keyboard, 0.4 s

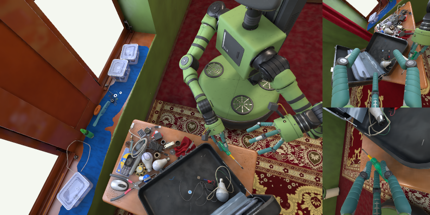R 146 996 226, 37 56 -74, -92 34 -20, 25. L 209 733 184, -88 42 -23, -7 36 93, 85. Camera 1042, -15 89 42, 99 17 0

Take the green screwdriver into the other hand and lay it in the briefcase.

R> a21 r61 w10 k1 q6 j2 x25 L> a11 f43 w5 k3 e9 l11 x13
